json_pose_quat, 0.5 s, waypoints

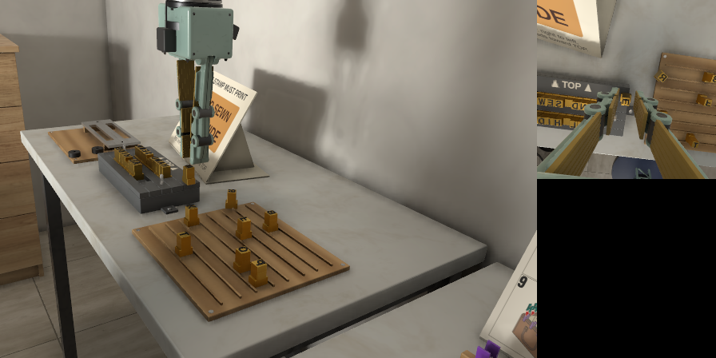R 825 237 100, 0 0 -100, 0 -100 0, 28. Camera 450 -512 369, 55 75 -36, 82 -57 6
{"arm": {"position": [0.825, 0.237, 0.100], "rotation": [0.001, -1.000, 0.001, 0.002], "gripper": 0.028}}

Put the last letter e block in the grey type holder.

{"arm": {"position": [0.823, 0.238, 0.072]}}
